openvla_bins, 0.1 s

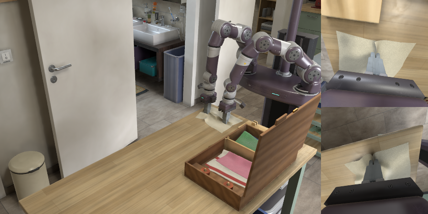R 279 28 1928, -1 88 47, 77 -29 57, 2. L 371 80 1832, -2 88 47, -77 29 -57, 2. Base. Camera 953, 0 -88 -47

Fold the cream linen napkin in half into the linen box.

128 126 127 128 128 128 10 128 125 126 128 128 128 12 128 128 128
